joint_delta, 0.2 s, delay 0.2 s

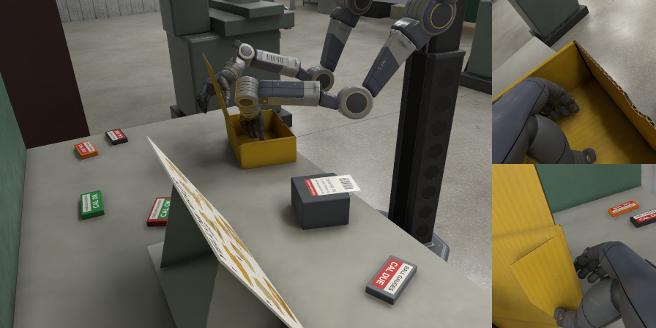R joints -6 31 10 78 38 -62 20, 631 -54 935, 12 81 -57, 99 -15 0, 52, tips 18 17 124, 21 84 125, 4 84 125, -13 85 122, -28 87 110. L joints -1 47 -23 49 57 -94 -74, 504 2 818, -16 -1 -99, 15 99 -3, 54, tips 18 -10 124, 21 -78 126, 5 -80 125, -13 -82 121, -27 -83 109. Torso joints 575. Base. Camera 837 1224 1380, -20 -87 -46, -97 25 -6

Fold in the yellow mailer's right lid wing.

R574423521636541366443500t497496499i500498500m500498500r500498500l501499500 L512483503530501487505493t498493500i500500500m499501501r500500500l500499500 T499 B500500500
